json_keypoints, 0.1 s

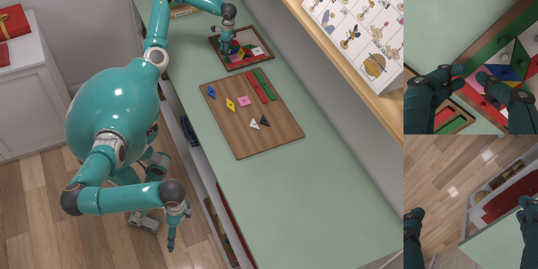R 407 -452 247, 0 0 -100, 0 100 0, 126, tips 0 -75 146, 12 74 147, -12 74 147. L 340 535 74, 0 0 -100, 16 99 0, 14, tips 0 16 145, 12 -15 146, -12 -15 146. Base. Camera 620 -884 1443, -16 54 -82, 96 26 -1
{"right": {"points": [406.9, -452.2, 367.3, 407.0, -525.3, 247.4, 407.0, -379.2, 247.3], "thumb": [0.0, -74.9, 145.6], "index": [11.5, 73.6, 146.7], "middle": [-11.5, 73.6, 146.7]}, "left": {"points": [339.7, 534.4, 194.0, 342.3, 551.3, 74.0, 337.1, 518.1, 73.9], "thumb": [0.0, 15.6, 145.1], "index": [11.5, -15.0, 146.3], "middle": [-11.5, -15.2, 146.4]}, "base": [0.0, 0.0, 0.000]}

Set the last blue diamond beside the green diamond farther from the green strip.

{"right": {"points": [407.1, -452.1, 366.9, 407.1, -525.2, 246.9, 407.1, -379.1, 246.9]}, "left": {"points": [336.1, 482.7, 193.4, 338.5, 498.8, 73.3, 333.3, 465.5, 73.5], "thumb": [0.0, 15.7, 145.1], "index": [11.5, -15.1, 146.3], "middle": [-11.5, -14.8, 146.3]}}
